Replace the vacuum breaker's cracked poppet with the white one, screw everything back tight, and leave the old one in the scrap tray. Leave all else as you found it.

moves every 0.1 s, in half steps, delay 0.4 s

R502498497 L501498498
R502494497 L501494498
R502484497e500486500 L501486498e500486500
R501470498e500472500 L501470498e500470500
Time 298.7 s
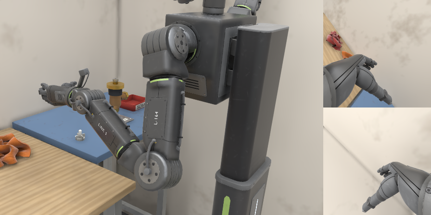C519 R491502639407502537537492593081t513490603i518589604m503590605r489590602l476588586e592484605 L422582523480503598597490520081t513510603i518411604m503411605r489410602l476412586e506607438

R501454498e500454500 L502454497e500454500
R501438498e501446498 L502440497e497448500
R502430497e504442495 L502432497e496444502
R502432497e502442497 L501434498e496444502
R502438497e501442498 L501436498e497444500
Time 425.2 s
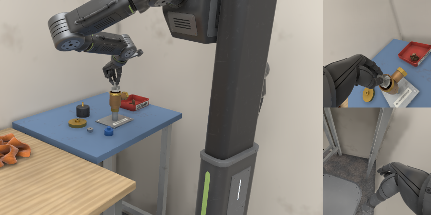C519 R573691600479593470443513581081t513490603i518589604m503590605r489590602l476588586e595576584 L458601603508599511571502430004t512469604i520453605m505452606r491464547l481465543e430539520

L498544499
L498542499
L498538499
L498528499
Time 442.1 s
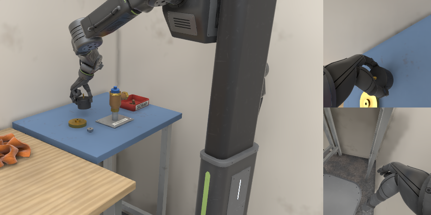C519 R573691600479593470443513581081t513490603i518589604m503590605r489590602l476588586e595576584 L422626614525597494594474476054t512497605i520431606m506430605r491466548l482466543e439544543

L602398450493424503500e500326586
L599416448490430503500e519350580
L587452452492444501500e530398568
L572488461492458501500e533440556
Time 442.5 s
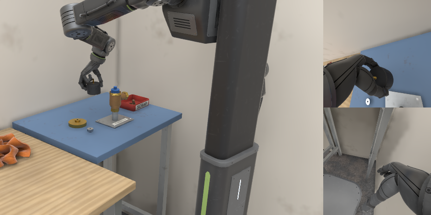C519 R573691600479593470443513581081t513490603i518589604m503590605r489590602l476588586e595576584 L435607612524597503597476508054t512497605i520431606m506430605r491465547l482465543e432530544

L549516473494474501500e532470548
L528530485e530486541
L512526494498494499500e520492527
hold
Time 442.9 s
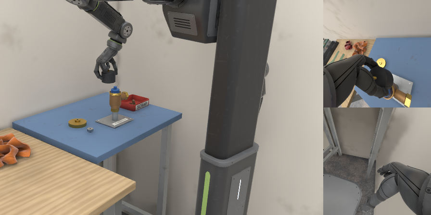C519 R573691600479593470443513581081t513490603i518589604m503590605r489590602l476588586e595576584 L451593606521597509587477543054t512497605i520431606m506430605r491465547l482465543e432506556

hold
hold
hold
hold
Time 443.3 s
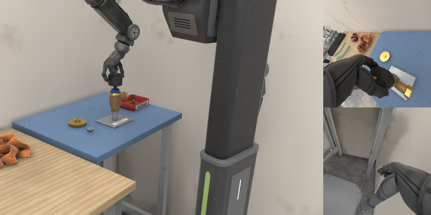C519 R573691600479593470443513581081t513490603i518589604m503590605r489590602l476588586e595576584 L457596603519598509582479553054t512497605i520431606m506430605r491465547l482465543e437502562

L498500496t502485500m499508498r500499499l500500499
L498502496
L498512496502498501500
L498520496
L500530497
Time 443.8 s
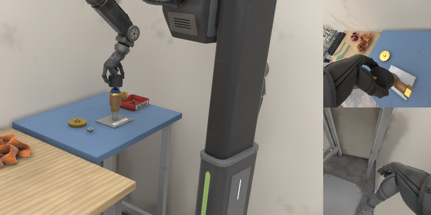C519 R573691600479593470443513581081t513490603i518589604m503590605r489590602l476588586e595576584 L457597603520598509582479553054t512497605i520431606m506430605r491465547l482465543e437502563

L500532497
L500532497
L498528499
L500520497
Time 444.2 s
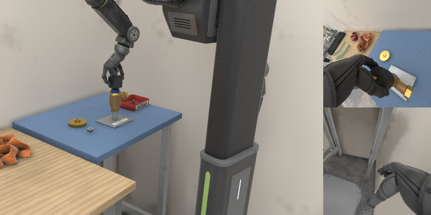C519 R573691600479593470443513581081t513490603i518589604m503590605r489590602l476588586e595576584 L457598603519598510582479554054t513497605i520431606m505430605r492464547l482465542e437503563

hold
hold
Lt500484500m500507499
hold
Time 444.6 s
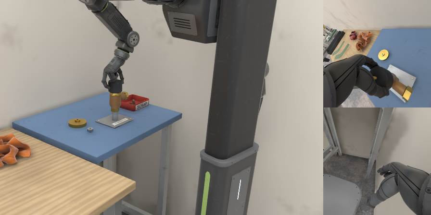C519 R573691600479593470443513581081t513490603i518589604m503590605r489590602l476588586e595576584 L457603603519598510582479554054t513497605i520431606m505430605r492464547l482465542e438507564

hold
L498502499501512498500
L498502499501526498500
L500502500502552497500t499485500e489500487
L499502502502578497500
L500502503502610497500e478494472
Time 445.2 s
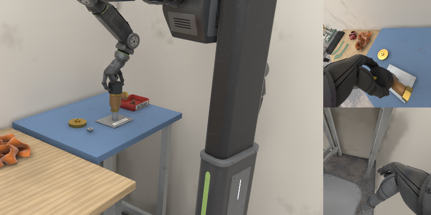C519 R573691600479593470443513581081t513490603i518589604m503590605r489590602l476588586e595576584 L457604603519598510582479554054t513497605i520431606m505430605r492464547l482465542e438508564

L502502504502636497500e467504454
L505502504502654494500e452530423
L506502502502662494500e445546401
L507502500501664496500t498484500e449542399
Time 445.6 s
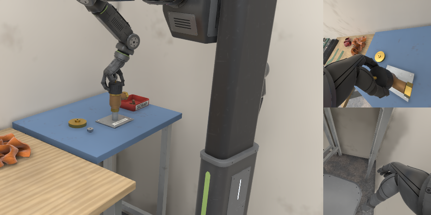C519 R573691600479593470443513581081t513490603i518589604m503590605r489590602l476588586e595576584 L457605603521598506591478535054t513497605i520431605m505430605r492464547l482465542e437507563

L506502499502664497500e462530413
L505502496500664497500e472512433
L505502496500666497500e481504452
L505504494500666497500t497486500e488494472
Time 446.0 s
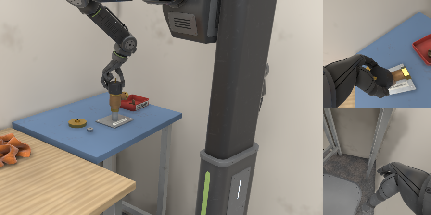C519 R573691600479593470443513581081t513490603i518589604m503590605r489590602l476588586e595576584 L457605604522597489590475464054t513497605i520431605m505430605r492464547l482465542e431509554

L505504494500664497500e497478500
L503504492500656497500e505472521
L500504493501648498500e505504511
L497502493501646498500e506536502
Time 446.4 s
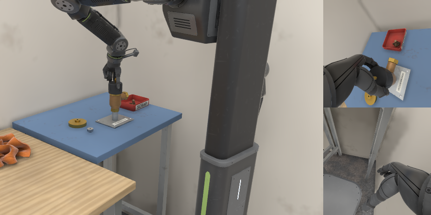C519 R573691600479593470443513581081t513490603i518589604m503590605r489590602l476588586e595576584 L458605604507597475530474408054t513497605i520430605m505429605r492464547l482465542e426512542

L497504493501652498500
L496504492498660499500
L496504492498664499500
L496504492498666499500e527520551
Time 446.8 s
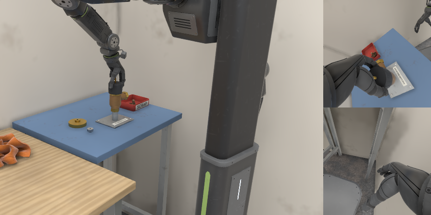C519 R573691600479593470443513581081t513490603i518589604m503590605r489590602l476588586e595576584 L459605603486596477451473417055t512496605i520430605m505428605r492464547l482465542e426510543

L495504494498666499500e531510559
L494502495497666500500e534494569
L494502495499666502500e536488570
L494502498499666502500e532484558
